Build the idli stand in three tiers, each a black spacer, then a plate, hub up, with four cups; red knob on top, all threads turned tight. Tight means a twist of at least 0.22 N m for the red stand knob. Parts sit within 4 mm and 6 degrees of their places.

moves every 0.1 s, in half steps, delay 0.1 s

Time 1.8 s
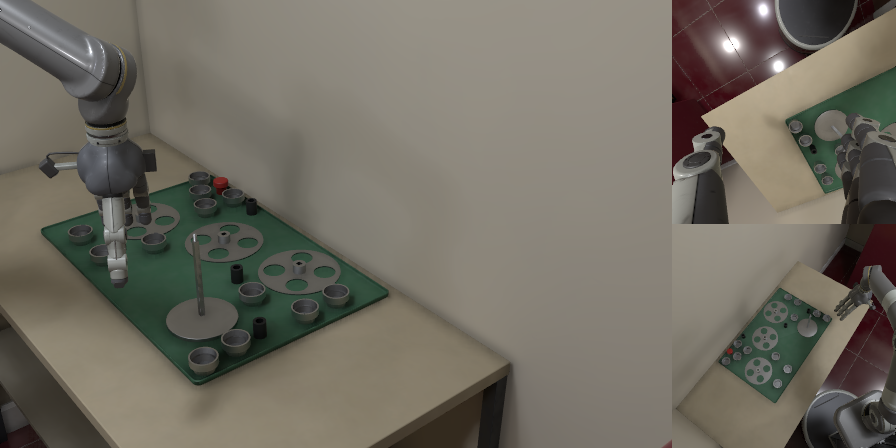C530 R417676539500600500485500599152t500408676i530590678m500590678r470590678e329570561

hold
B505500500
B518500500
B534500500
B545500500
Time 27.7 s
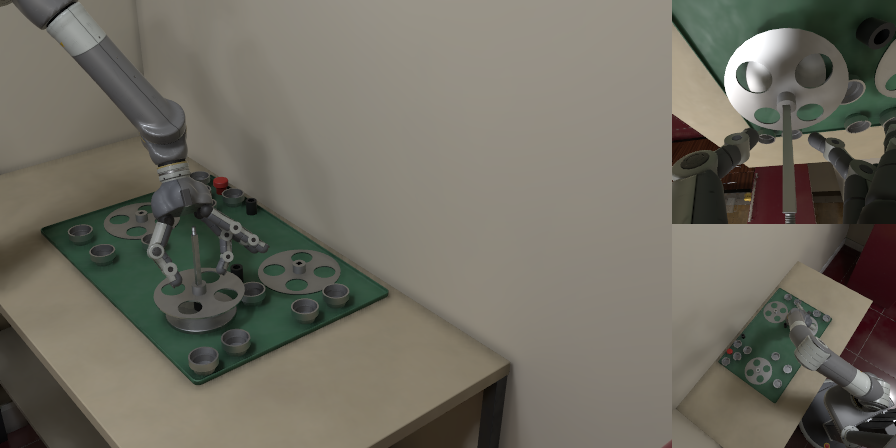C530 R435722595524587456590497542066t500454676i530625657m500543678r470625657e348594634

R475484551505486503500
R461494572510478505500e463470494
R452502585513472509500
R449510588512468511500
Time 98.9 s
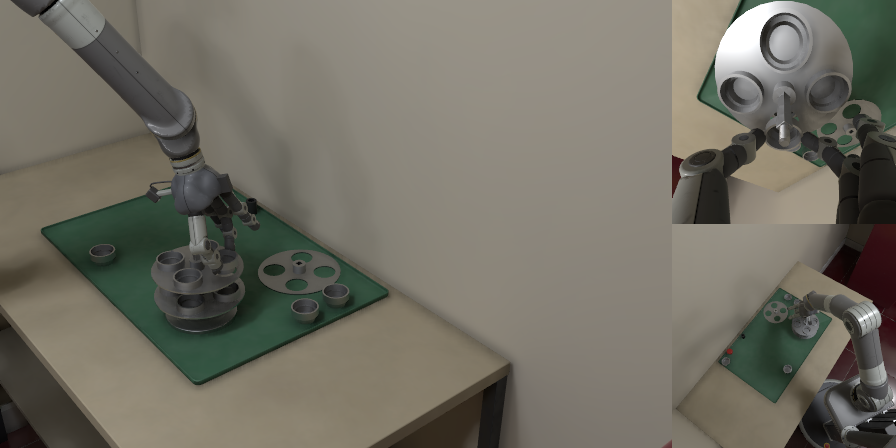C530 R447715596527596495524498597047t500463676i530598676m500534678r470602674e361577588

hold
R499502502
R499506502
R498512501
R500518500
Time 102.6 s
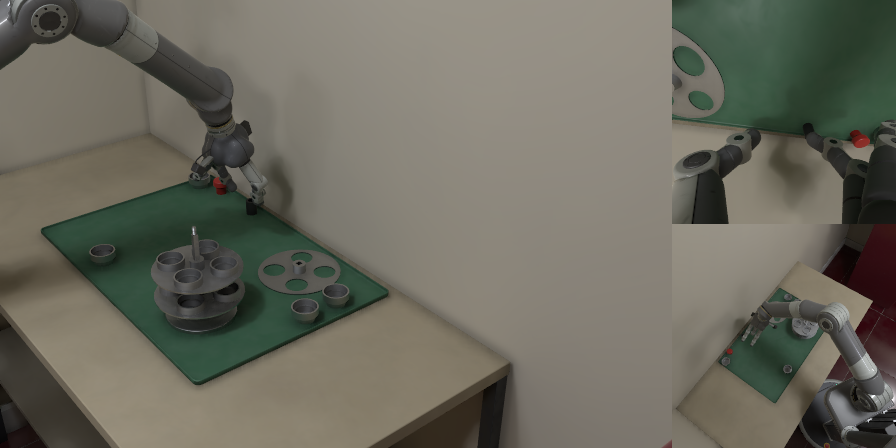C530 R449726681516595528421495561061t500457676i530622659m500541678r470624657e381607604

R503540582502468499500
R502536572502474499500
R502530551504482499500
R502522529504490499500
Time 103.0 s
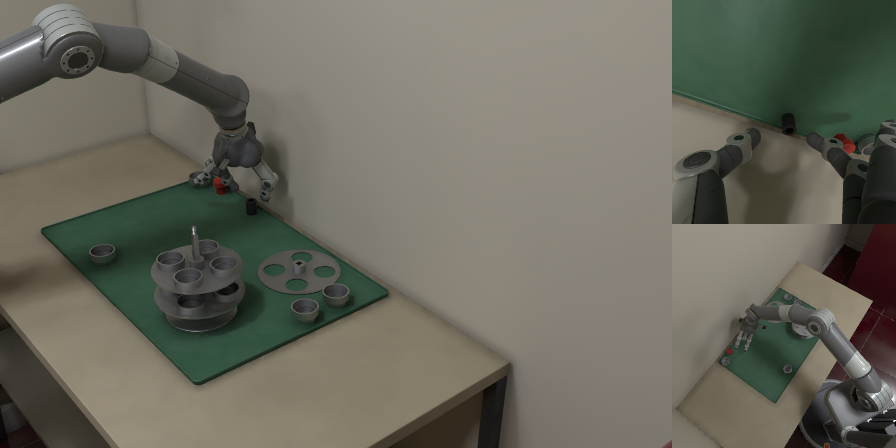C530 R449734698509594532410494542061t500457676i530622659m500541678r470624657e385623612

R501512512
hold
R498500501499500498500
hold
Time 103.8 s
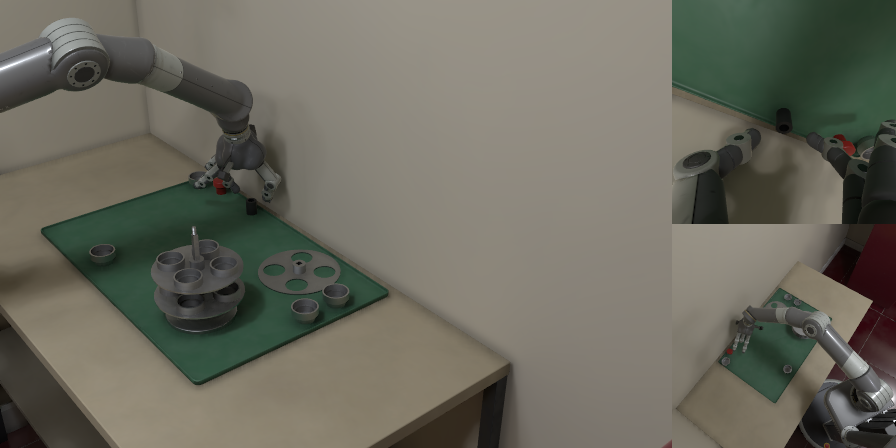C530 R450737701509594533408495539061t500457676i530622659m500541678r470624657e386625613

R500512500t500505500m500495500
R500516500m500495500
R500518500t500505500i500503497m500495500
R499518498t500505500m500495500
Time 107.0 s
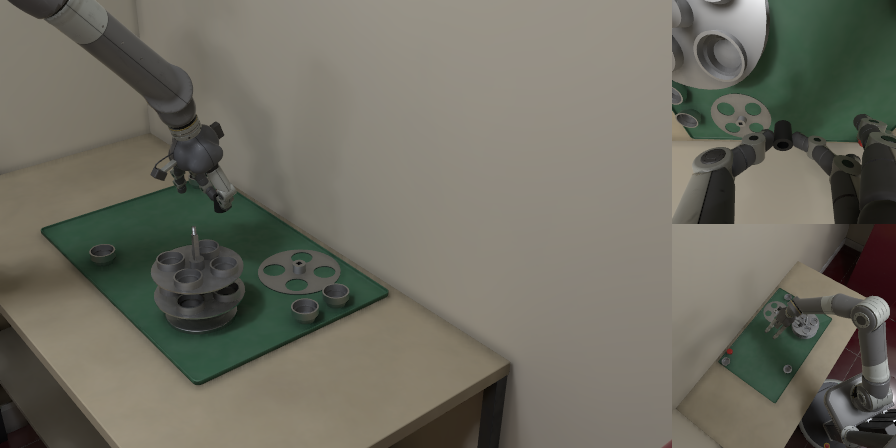C530 R439706634524594525438495578019t500477675i530598675m500519677r470598675e361576576

R486456402499520502500i500498501r500497501
R484456403498520501500
R484458403500520500500
R486464408501520502500
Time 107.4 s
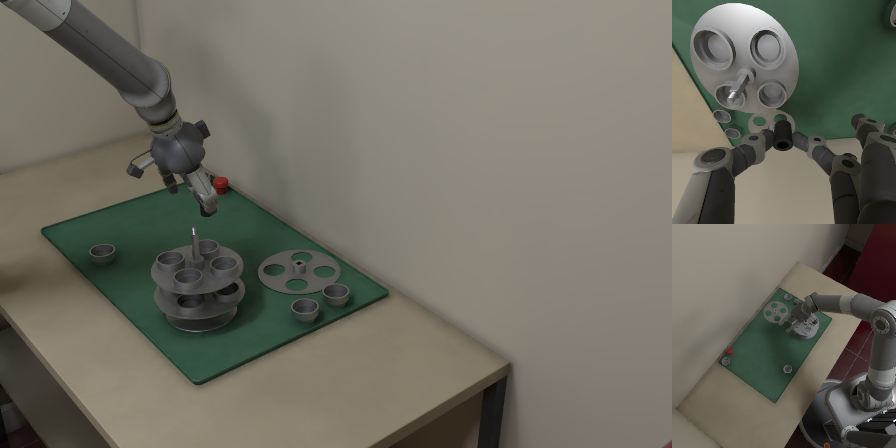C530 R436697612528594521451495587019t500477675i530596676m500519677r470595676e348567567

R489474418499516502500
R491488440498512501500
R493498462
R497502482
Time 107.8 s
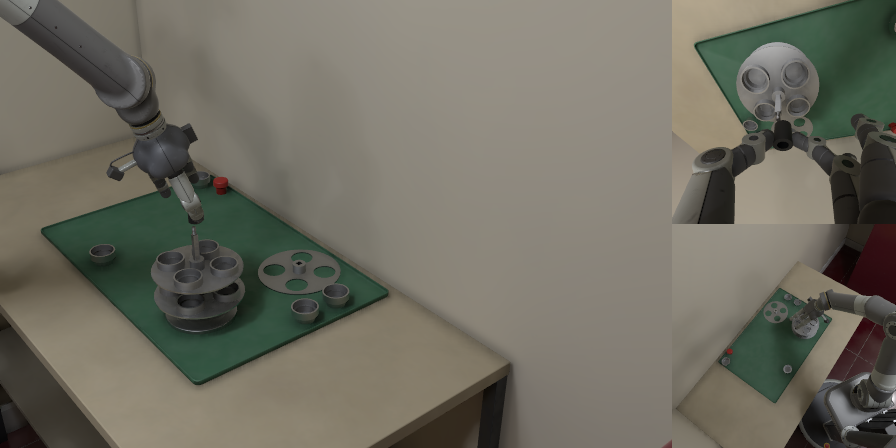C530 R433693599529594519459495591019t500477675i530596676m500519677r470595676e342564563

hold
hold
R501500502500502500500
hold
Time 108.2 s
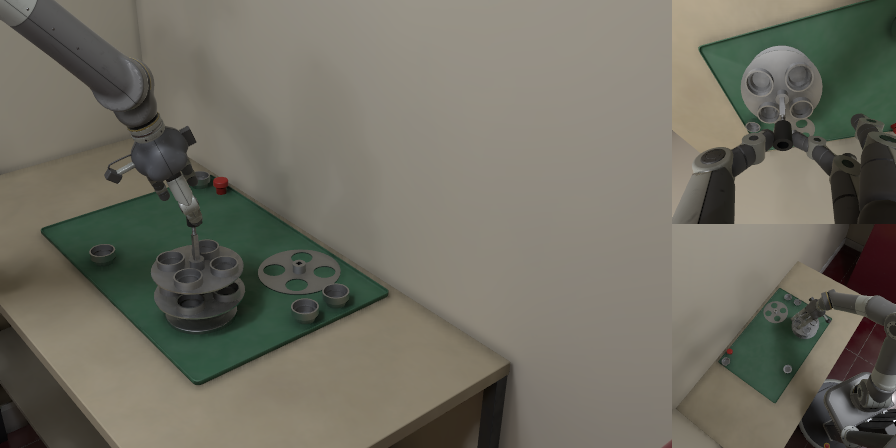C530 R433694598529594518460495591019t500477675i530596676m500519677r470595676e342564563

hold
R500502500496500501500
R501508502494500502500
R501516504
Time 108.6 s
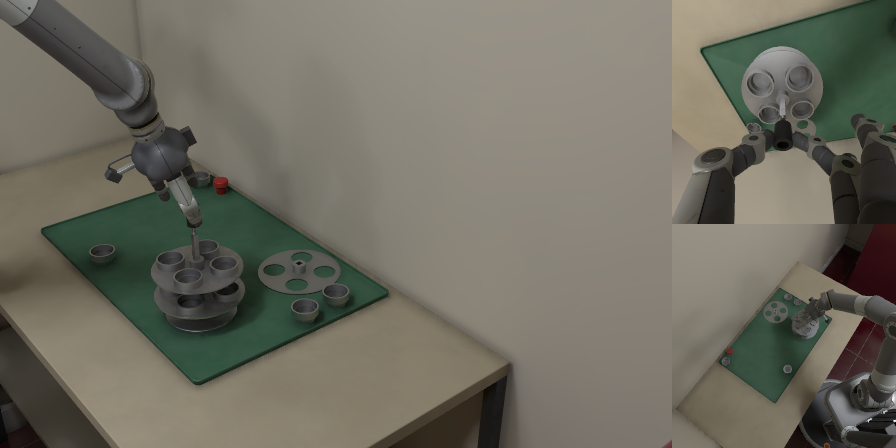C530 R433694598529594516460496592019t500477675i530596676m500519677r470595676e342564565

R499522502499500502500
R498524499
R500522500
R500518500
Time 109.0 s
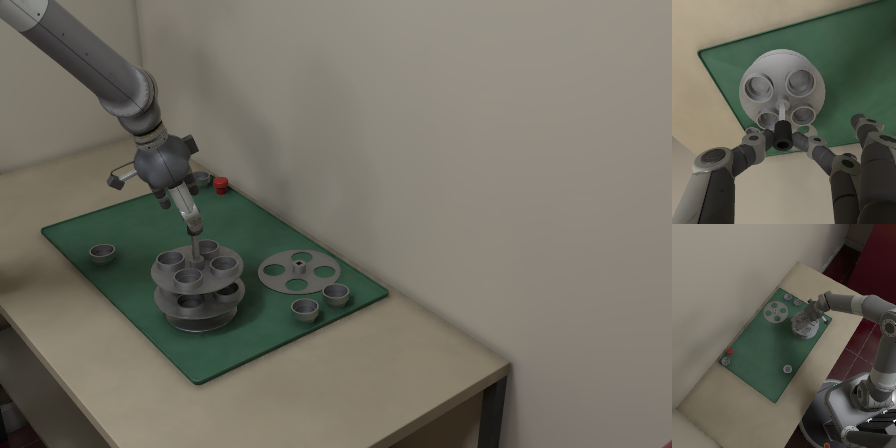C530 R433699598528595516460496592019t500477675i530596676m500519677r470595676e346566565

R500514500
Ri500499500m500477491
hold
hold
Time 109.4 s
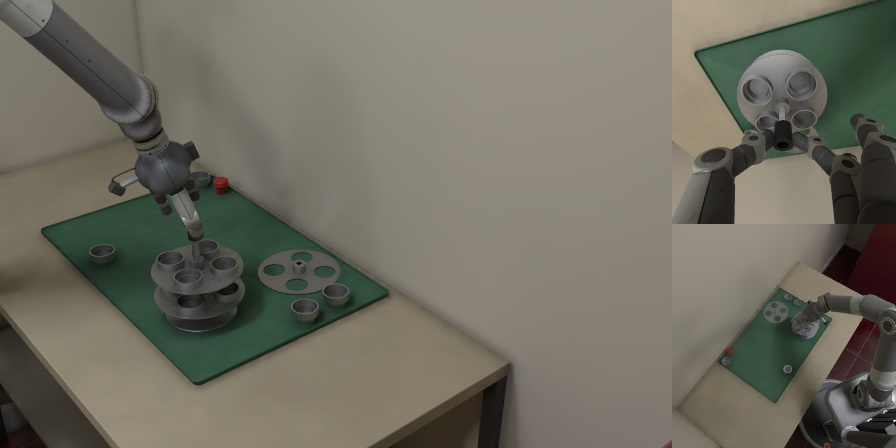C530 R433701598528595516460497592019t500477675i530595676m500519677r470595676e347567565

R500514500
R500530500
R500542500
R500544500
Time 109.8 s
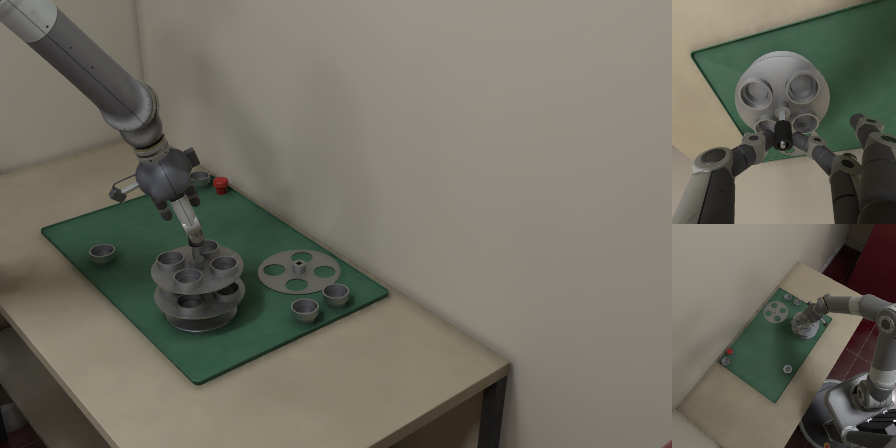C530 R433707598528595516460496592019t500477675i530595676m500519677r470595676e351569565

R500536500
R500524500
R498512501499500498500
hold
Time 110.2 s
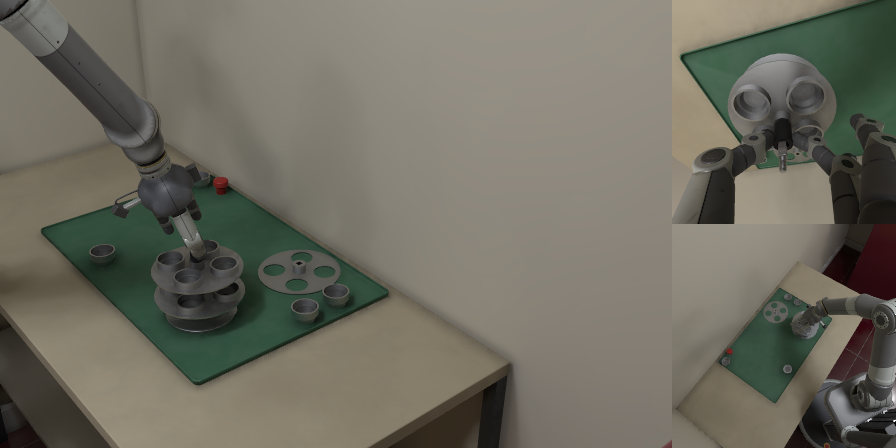C530 R433713598528595516460497592019t500477675i530595676m500519677r470595676e355571566

hold
hold
R500500500t500509497m500488496
R500502500t500499500m500499500
Rt500498500m500501500
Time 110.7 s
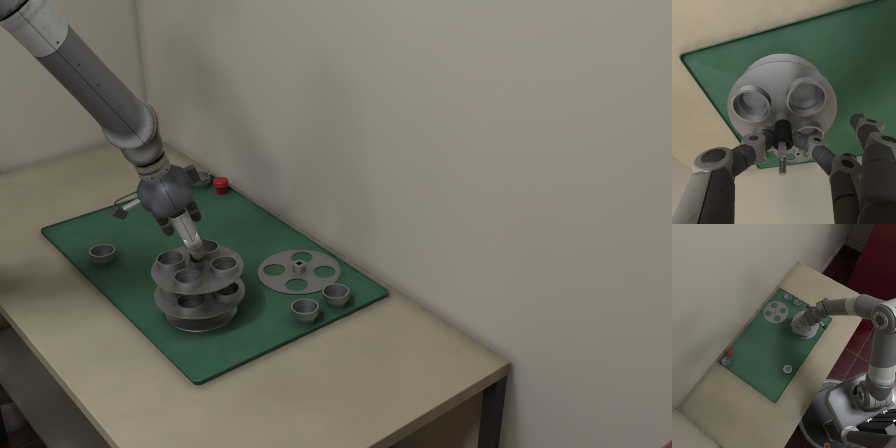C530 R433713598529595516460497592021t500476675i530595676m500520677r470595676e355571566

R502500501t500497500m500502500
R518492505t500497500m500503500
R538484510500498500500t500493500i500509496m500508500r500509496
R566492518500496500500t500495500i500517491m500508500r500517491
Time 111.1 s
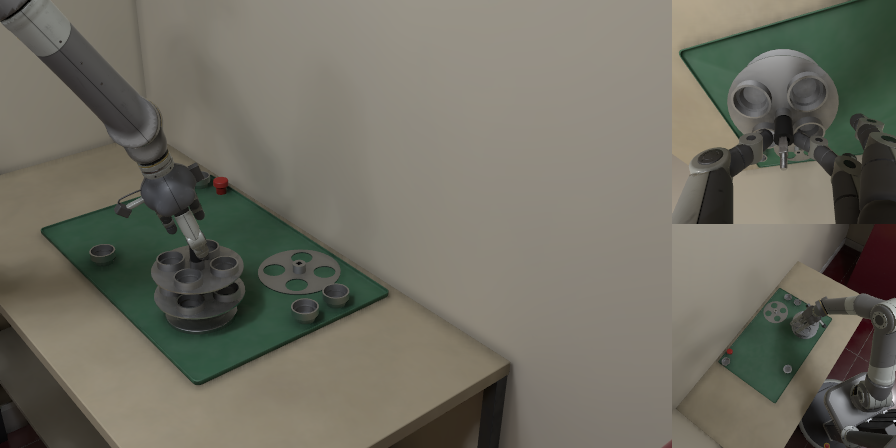C530 R437711600528595516459497591029t500472675i530597676m500524678r470596675e356572566

R588508524500496500500t500496500i500520488r500517490e556540513
R597522532500494500500i500519487m500503500r500516489e566552518
R595526541501494498500i500513490r500514489
R585526550501496498500i500508493r500511492
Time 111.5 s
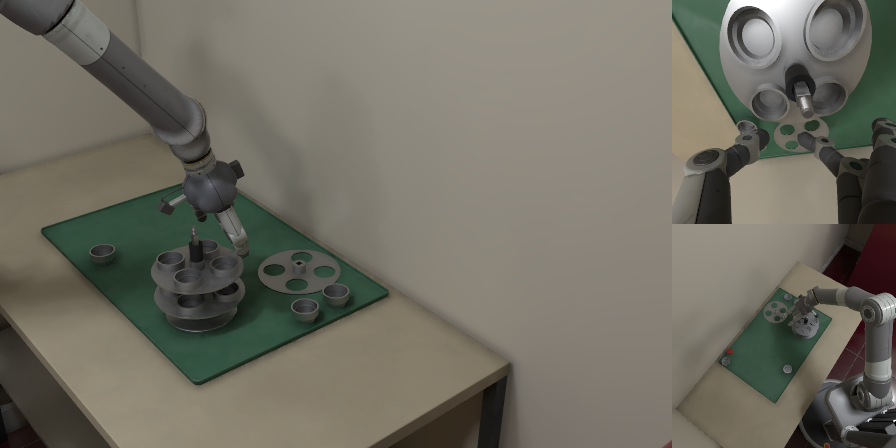C530 R457715607527595517456497590038t500468675i530621661m500530678r470617663e370583569

R579526562499494498500i500504497r500507495
R568528576499494496500i500505496
R560532583501496496500i500504496r500501499
R549540582501496498500
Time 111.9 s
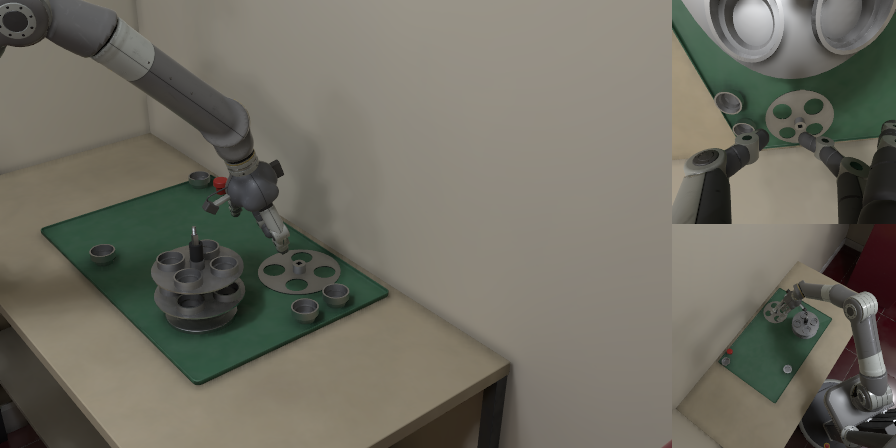C530 R473721622527595518452497588038t500468675i530624658m500530678r470623658e381597578

R543552575501494498500i500502498
R531564558501494496500r500502498
R519568536
R507556517501498498500
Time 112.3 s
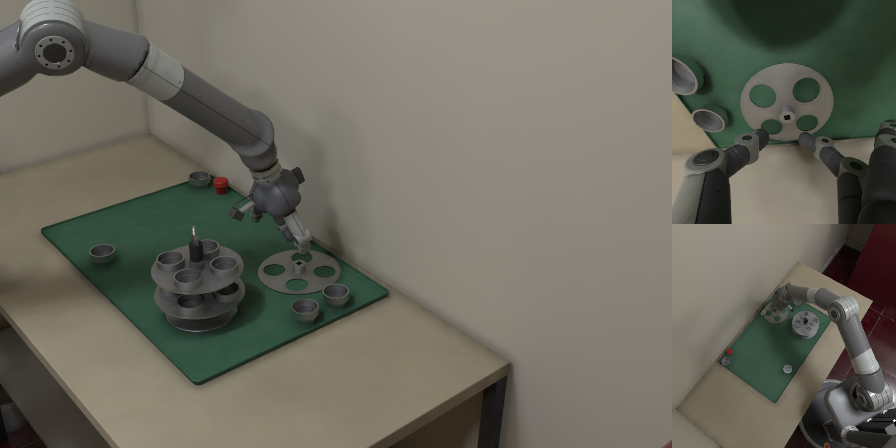C530 R480735635527594519449497586038t500468675i530623659m500530678r470623659e389612586

R504538505r500503497
R502518499
hold
hold
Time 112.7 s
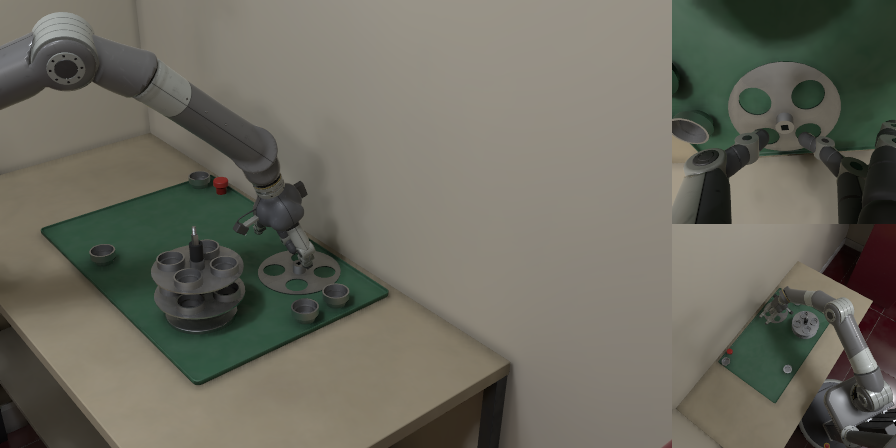C530 R480740636528594520449497586038t500468675i530623658m500530678r470622659e390616587

hold
R498514501t500503500i500502498m500497500r500502498
R498526501t500504500m500496500
R500526500
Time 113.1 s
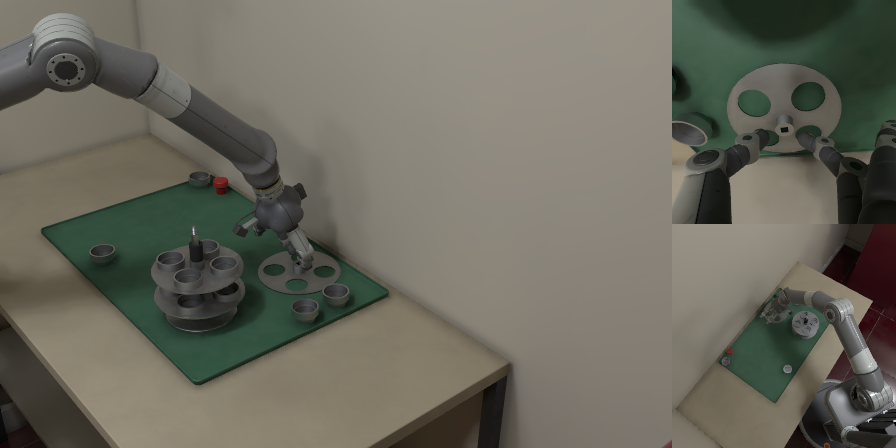C530 R480743636528594520449497586035t500470675i530623659m500528678r470622660e391617587

R500518500t500504501i500502498m500496501
Rt500504501m500496501
Rt500504500m500496500
Rt500505500m500494500
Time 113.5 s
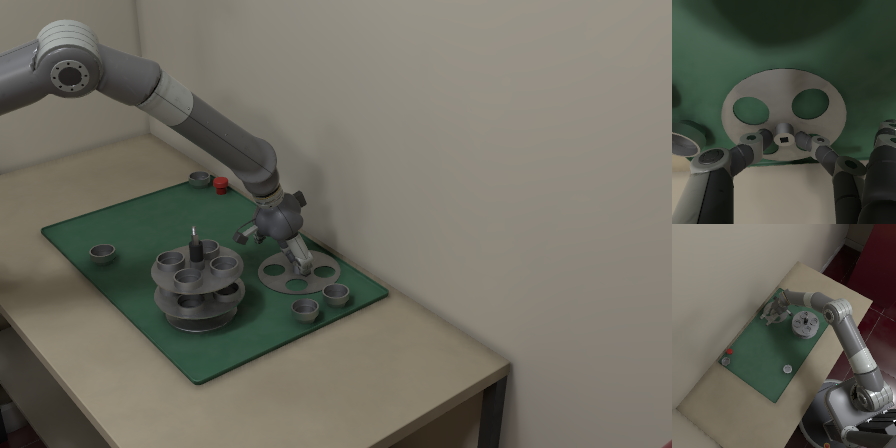C530 R480745636528594520449497586027t500474676i530622660m500524679r470621660e392619587

Rt500506500m500499500
Rt500505498i500502498m500492497
Rt500513495i500499501m500478491r500499500
R500496500t500520491i500496504m500465484r500496503
R500488500t500522490i500493506m500464482r500493505
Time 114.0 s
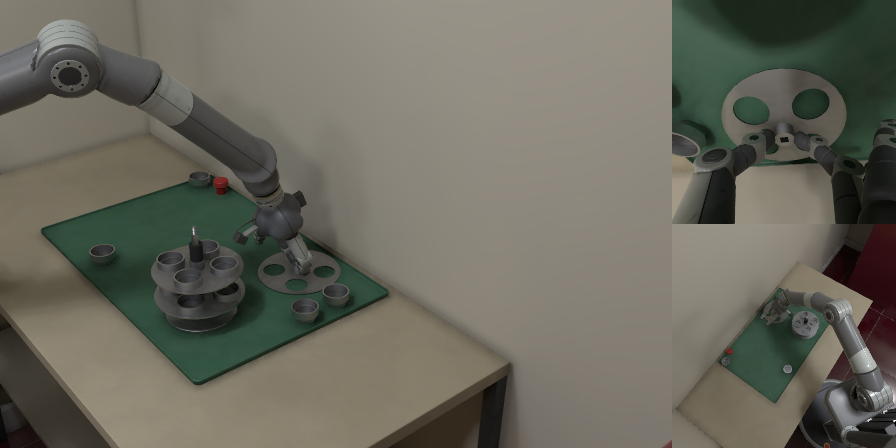C530 R480745636528594520449497586022t500477676i530620662m500522678r470617664e392619587

R500468500t500523490i500492506m500464482r500494504
R499444498i500492506r500497502
R497418497500502500500i500493505r500499500
R494402493i500494504
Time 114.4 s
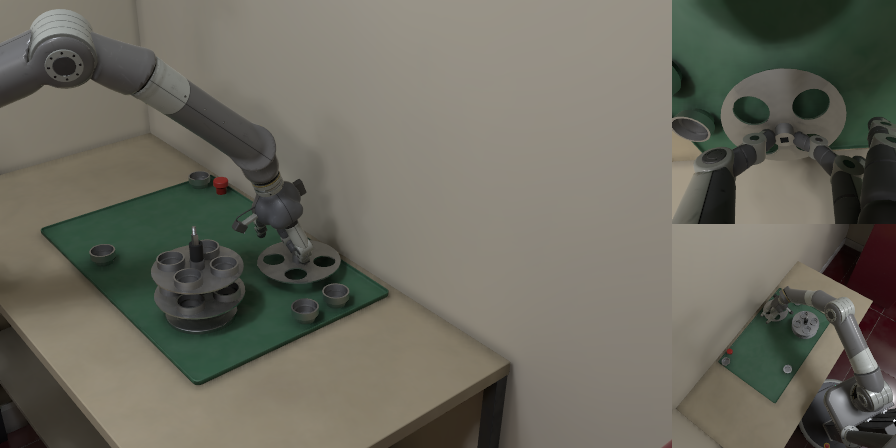C530 R480734635528594520449497586021t500477675i530610669m500522678r470606672e389611586

R490394493500502500500
R486394489500504500500
R478398483i500497502r500505497
R470404477499504502500
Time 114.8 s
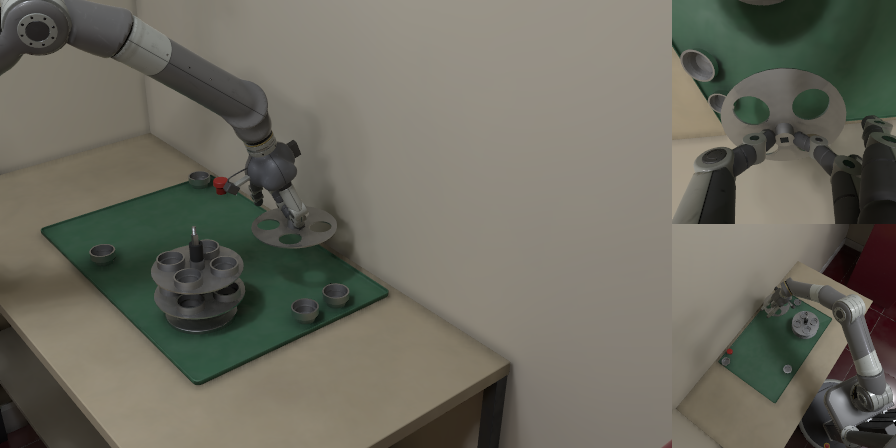C530 R477711633529594519451497587021t500477675i530606671m500522678r470603673e380596583

R461410468e446430485
R451418460500504500500
R438436451i500501499
R429456442501504502500
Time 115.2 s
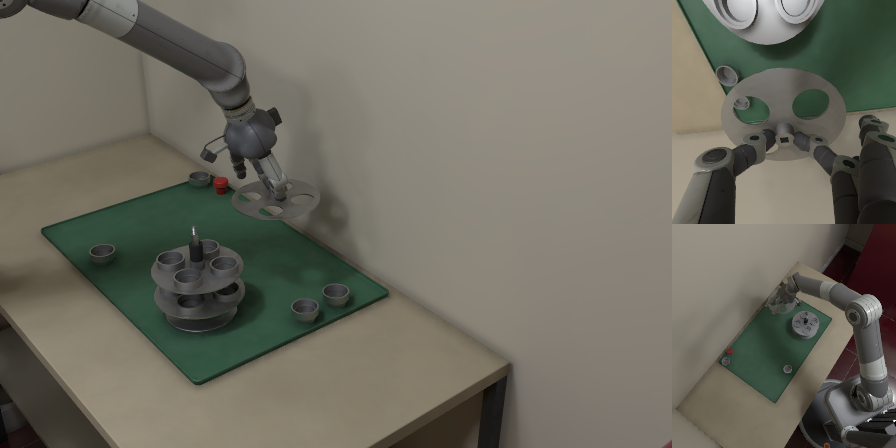C530 R466694625530594518453498588021t500477675i530604672m500522678r470607671e367580578

R423480437i500500499
R421496436499502502500i500497501
R418506434499504502500i500495502
R419508436501504502500i500494503
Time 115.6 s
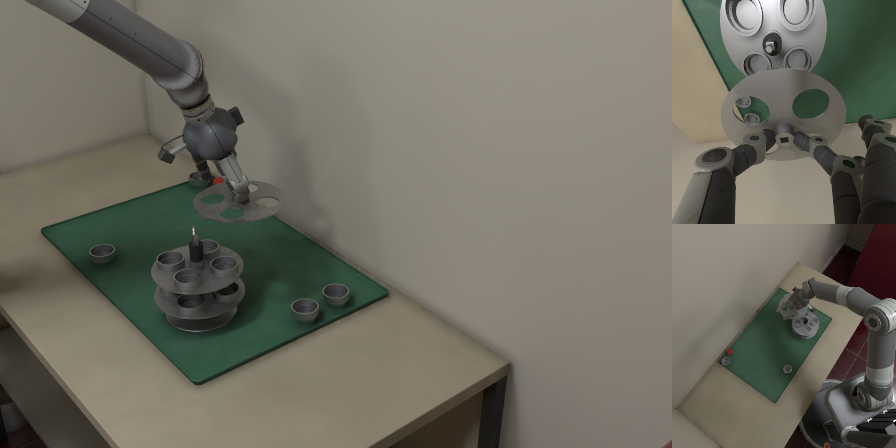C530 R449692610530594517456498590021t500477675i530602673m500522678r470608671e353569570

R426508440i500494503
R437510448498502501500i500494503
R454512463
R471510479501502502500
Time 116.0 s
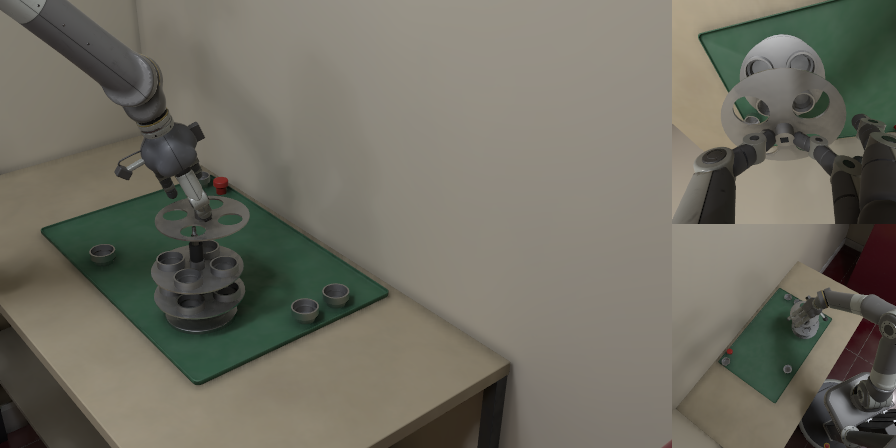C530 R435694599531594517457498590021t500477675i530595676m500522678r470608671e343564566

R488506489
hold
hold
hold
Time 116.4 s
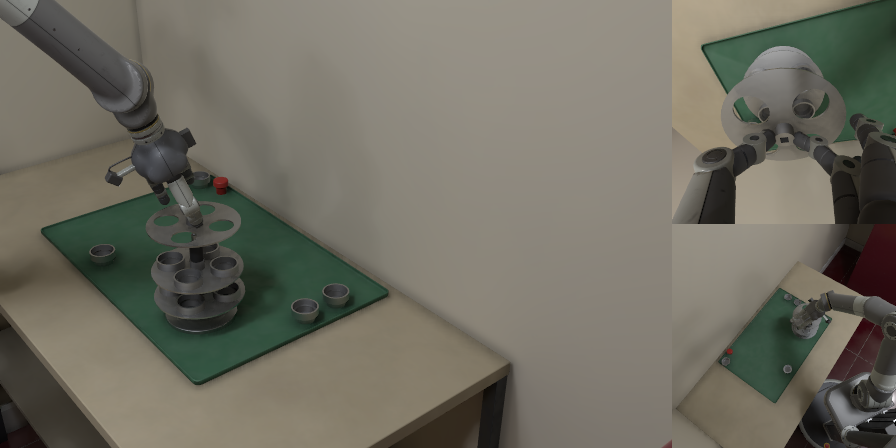C530 R433695598530594517458497591021t500477675i530595677m500522678r470608671e342564566

R500500500501498502500
R499506498502496501500
R501514498
R500520500
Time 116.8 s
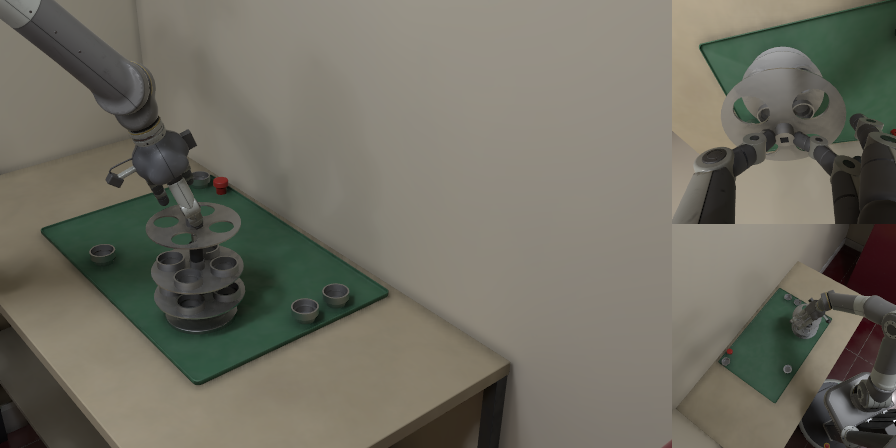C530 R434696598529594518456496590021t500477675i530595677m500522678r470608671e344565564

R498522501
R500522500
R500518500
R500512500
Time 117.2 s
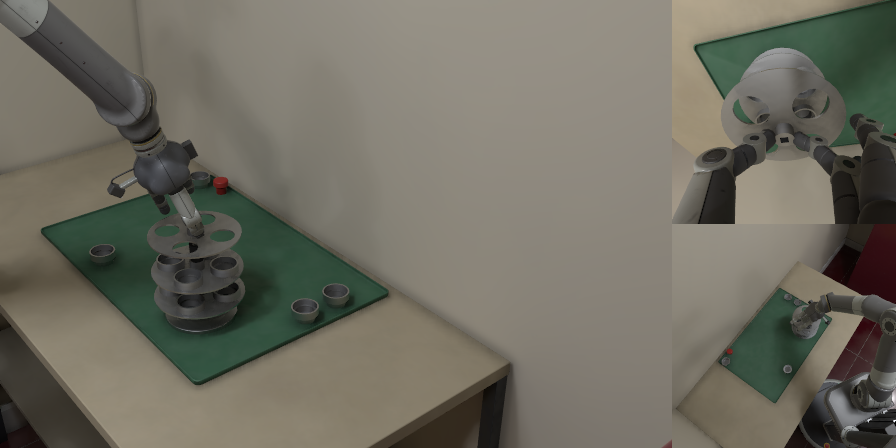C530 R434701598529594518456496590021t500477675i530595677m500522678r470608671e347566564

R500506500
hold
hold
hold
R500506500500496500500
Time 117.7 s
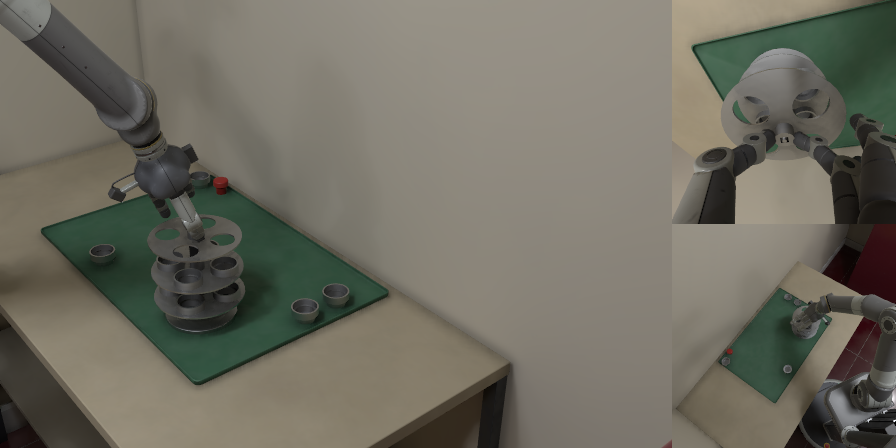C530 R434702598529594518456496590021t500477675i530595677m500522678r470608671e348567564

R500512500500492500500
R500512500500490500500
R500510500500492500500
R500506500
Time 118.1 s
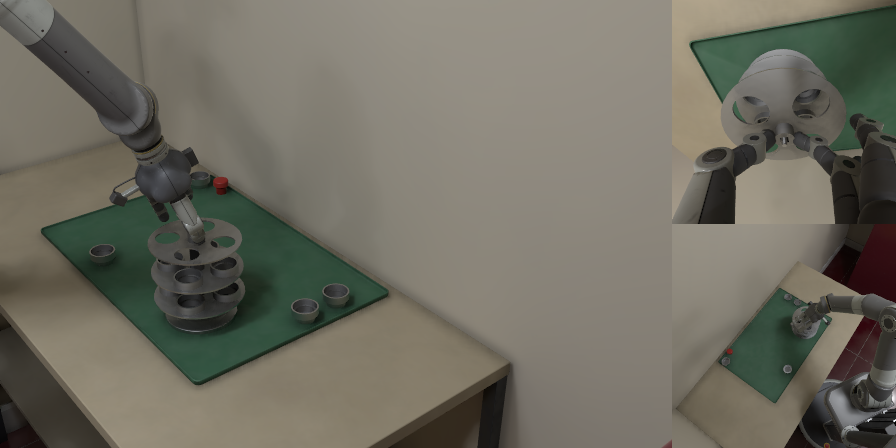C530 R434705598528594520451496587021t500477675i530595677m500522678r470608671e350568562

hold
hold
R500500500t500517493m500472488
R500502500t500506498m500490497
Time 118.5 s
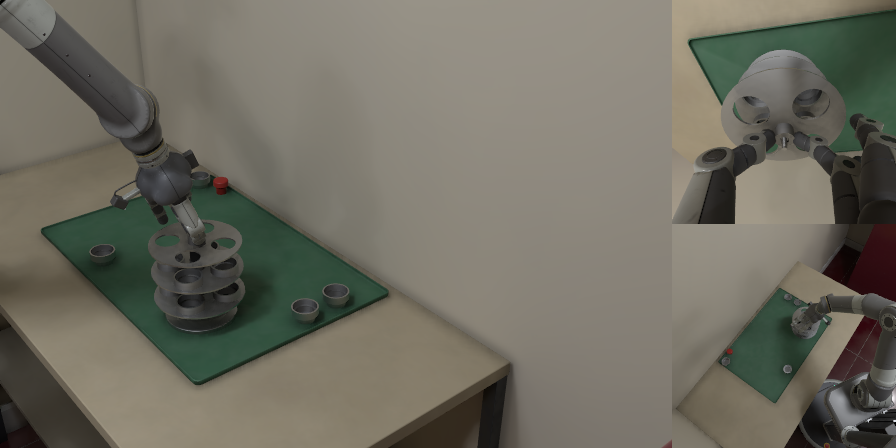C530 R434705598528594520450496587021t500477675i530595677m500522678r470608671e350569562

Rt500499500m500501500
R498496501t500498500m500502500
R489476499t500497500m500503500
R478454502t500496500m500503500
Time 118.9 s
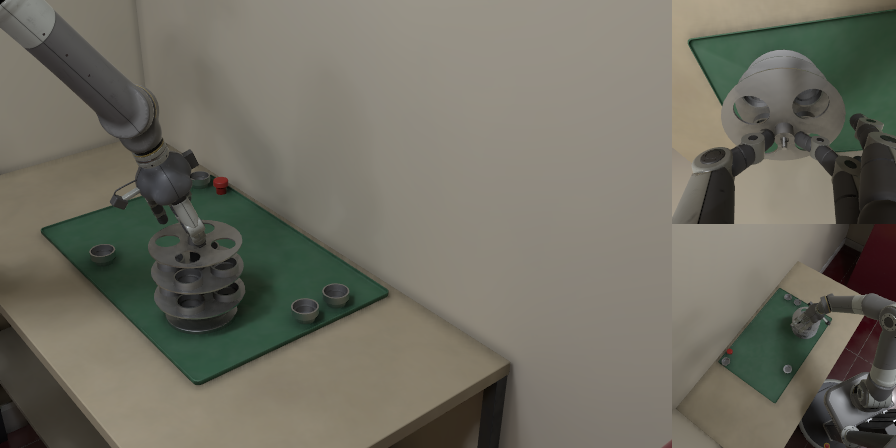C530 R433703598528594520450496587026t500474676i530595677m500524678r470608671e348567562

R472444525t500488500i500515492m500511500r500508494
R474448553t500483500i500519489m500516500r500507495
R484472582499500502500i500519489r500513490
R493496598i500516489
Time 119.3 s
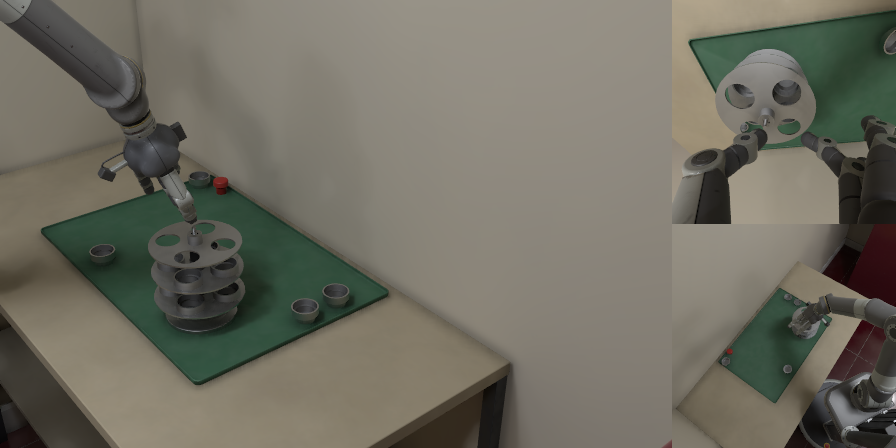C530 R427693608527594520451496587055t500460676i530612667m500538678r470614666e340563567

R502512606499500502500i500511491r500506495
R506520605t500498500i500507494r500505495
R506526605i500505496r500505496
R506530605500500500500
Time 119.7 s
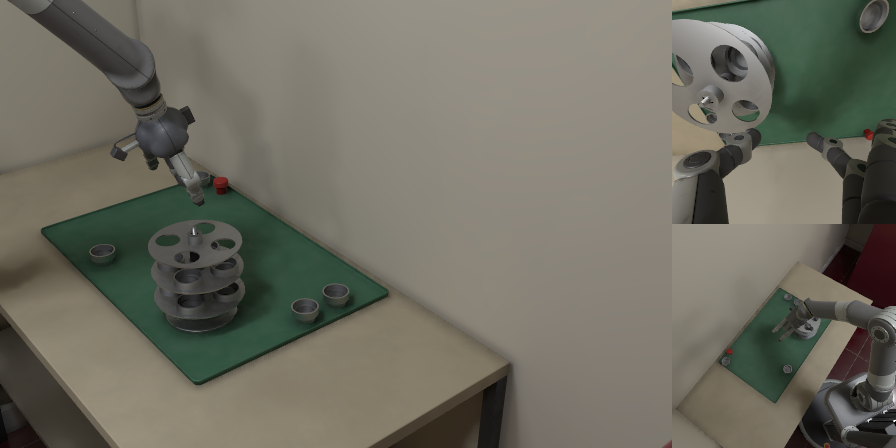C530 R428697631526595519451496587061t500457676i530622660m500541678r470622659e347567579

R505532603
R502532601498500501500
R501530602
R499530602500500500500
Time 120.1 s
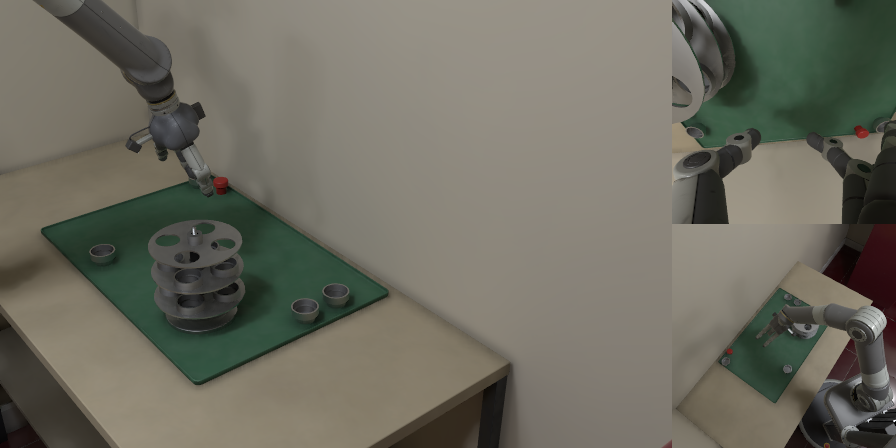C530 R429704654525595518451497587061t500457676i530625657m500541678r470625657e355574593

R494532602e514536575
R490532601500500500500
R488530601
R487530600500500500500
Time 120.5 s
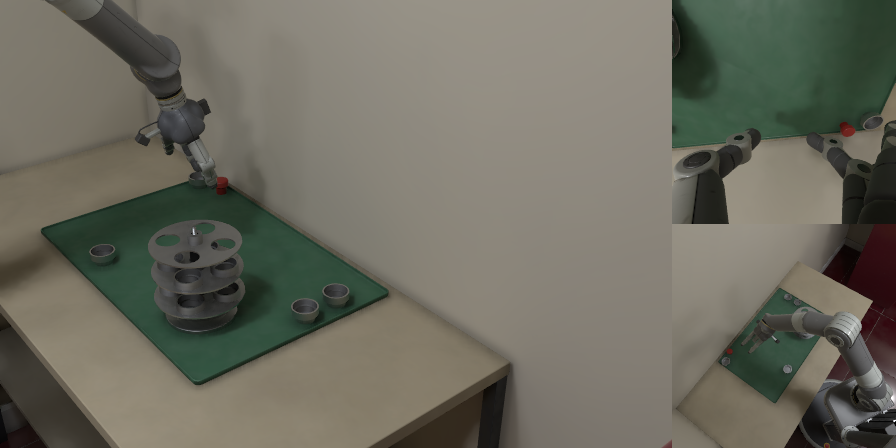C530 R427711677525595517451497587061t500457676i530625657m500541678r470625657e358582610

R484530601
R481532599500500500500
R477532600
R477532598500500500500
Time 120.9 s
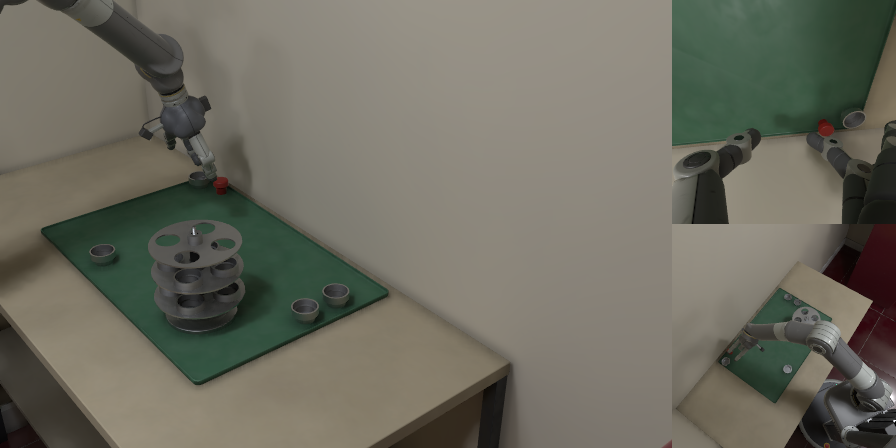C530 R423719699524596516451497587061t500457676i530625657m500541678r470625657e358594625

R474532597
R474534597500500500500
R474538597
R476542595500500500500
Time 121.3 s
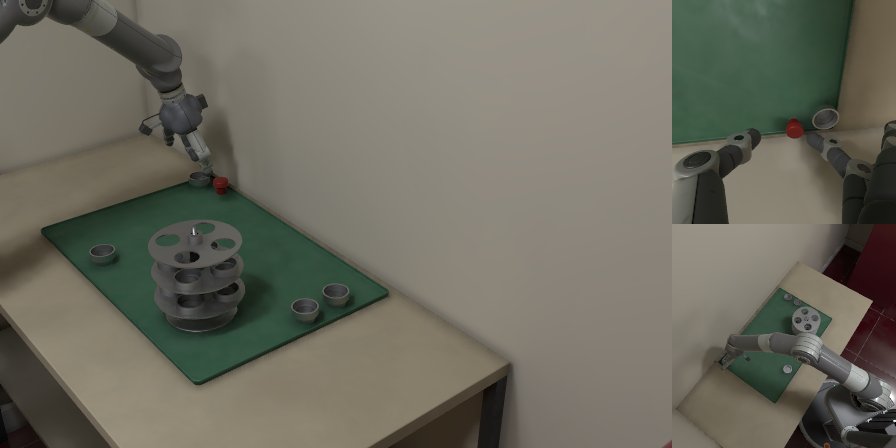C530 R417726721523596515452498588061t500457676i530625657m500541678r470625657e356608639

R478544583
R484544567
R490538543502500499500
R496530522
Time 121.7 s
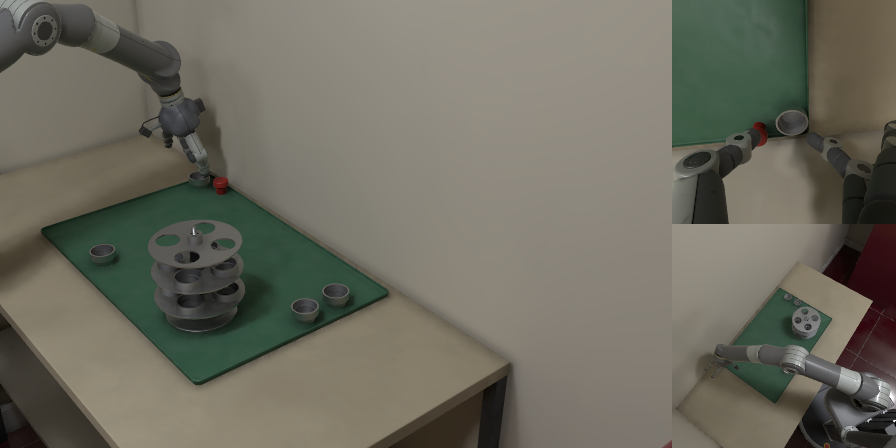C530 R413736736523596514452498588061t500457676i530625657m500541678r470625657e354625649

R500516508
hold
hold
hold
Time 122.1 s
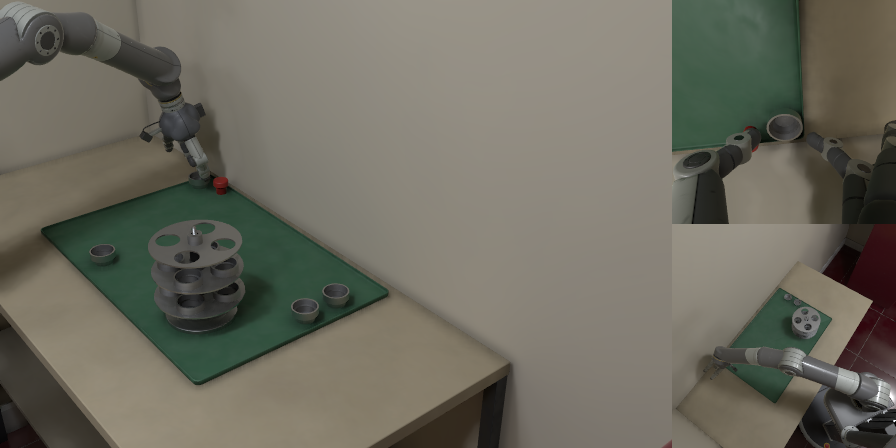C530 R413738737523596515452498588061t500457676i530625657m500541678r470625657e354627649

R500512500t500504500m500495500
R500524500t500505500
R500526500m500495500
R500516500t500505500m500494500
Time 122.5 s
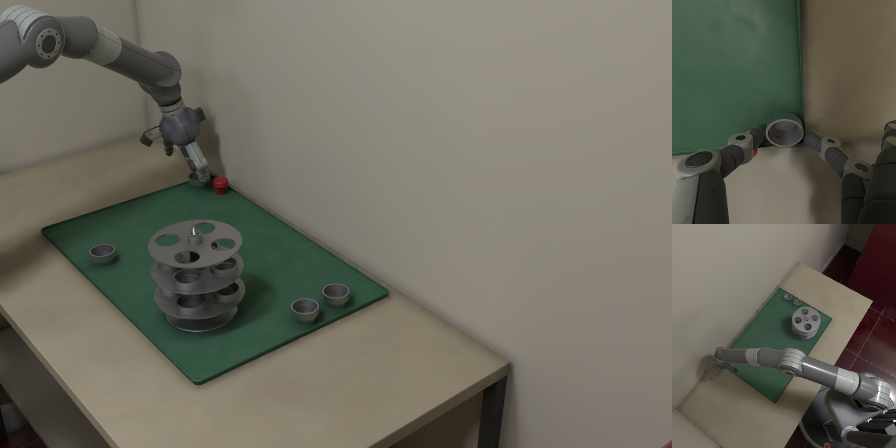C530 R413742737523596515452498588053t500460676i530625657m500537678r470625657e355630650

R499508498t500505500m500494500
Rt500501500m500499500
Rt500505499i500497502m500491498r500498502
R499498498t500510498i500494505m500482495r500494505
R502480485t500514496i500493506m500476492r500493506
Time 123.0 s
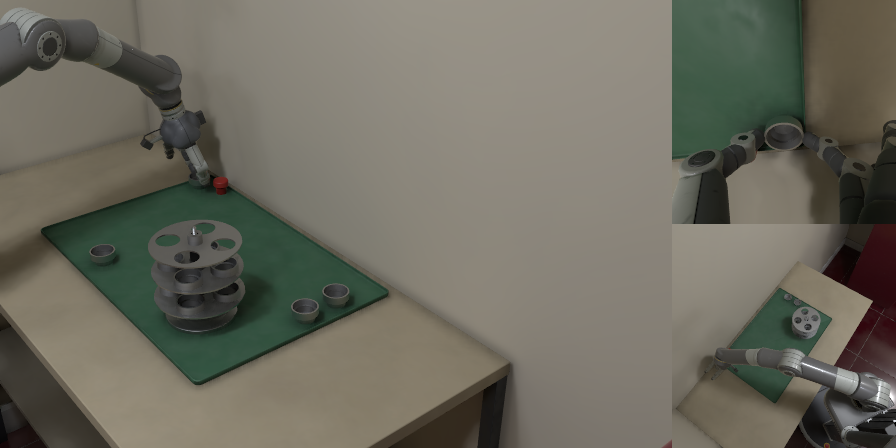C530 R413743737523596515452498588048t500462676i530622659m500534678r470623659e355630650

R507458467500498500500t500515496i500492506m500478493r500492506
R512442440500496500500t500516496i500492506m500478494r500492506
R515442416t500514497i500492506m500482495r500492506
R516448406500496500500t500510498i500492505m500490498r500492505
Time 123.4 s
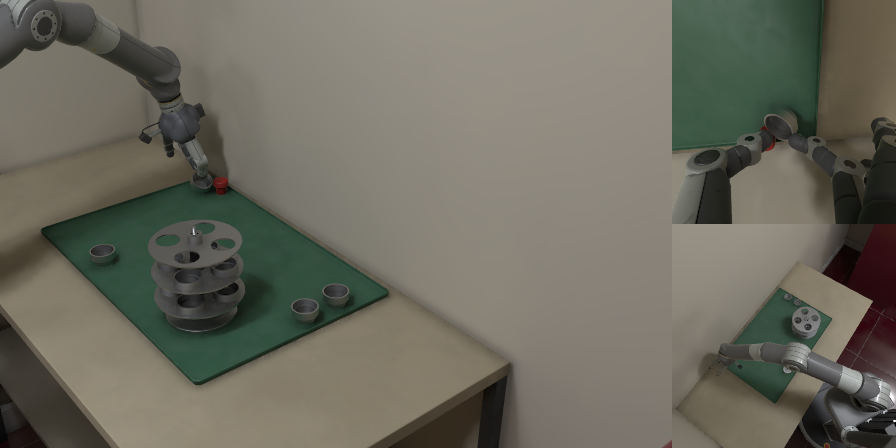C530 R416732725523596516450498587013t500476672i530613666m500512672r470613666e356613642

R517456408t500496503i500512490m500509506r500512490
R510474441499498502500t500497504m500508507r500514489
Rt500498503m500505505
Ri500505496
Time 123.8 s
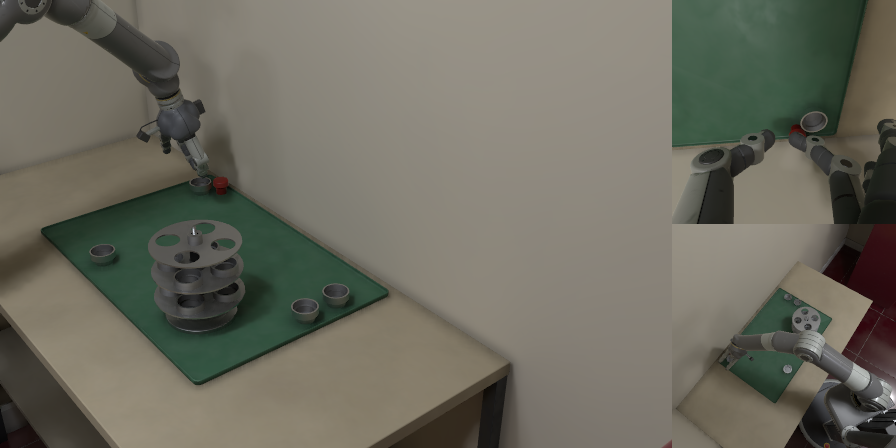C530 R418726712522596517448497586019t500476675i530623658m500517678r470623658e358602633

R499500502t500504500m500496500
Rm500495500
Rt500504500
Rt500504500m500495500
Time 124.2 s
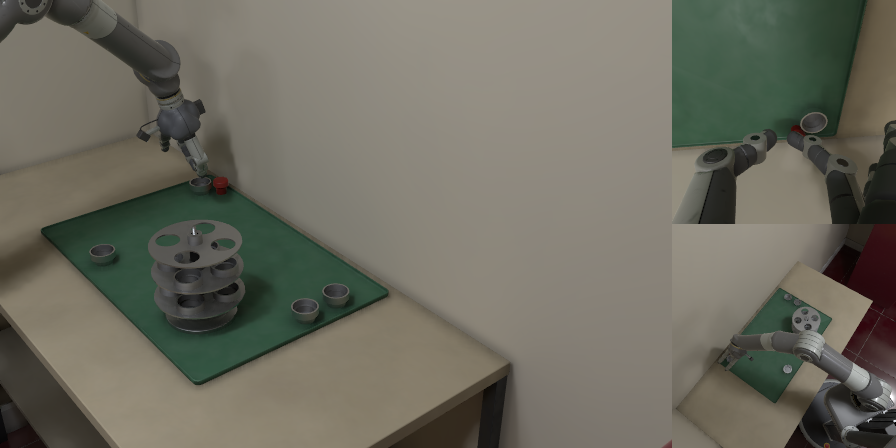C530 R418726712522596516449498586010t500479675i530625657m500513678r470624657e358603633

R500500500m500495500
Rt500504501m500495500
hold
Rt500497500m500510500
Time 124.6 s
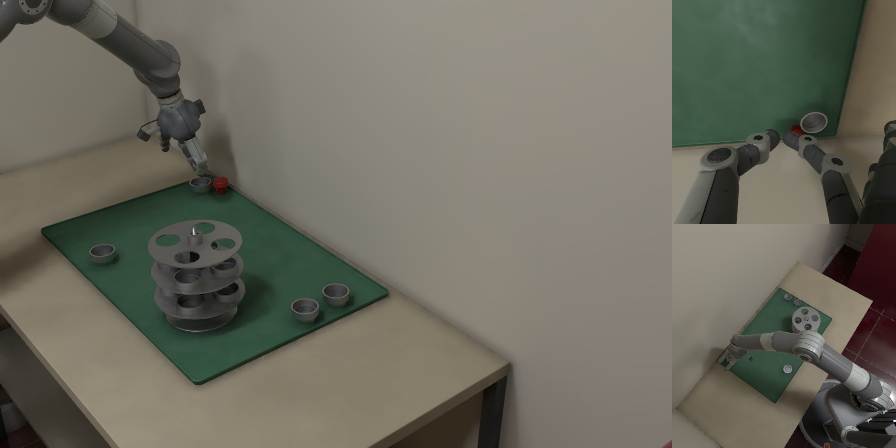C530 R418726712522596516449498586001t500483676i530625657m500507678r470624657e358603633

R500502506t500488500m500519500
R498506513499500502500t500480500m500526500
R497508520497500505500t500474500m500528500
R498510523497500505500t500479500m500521500
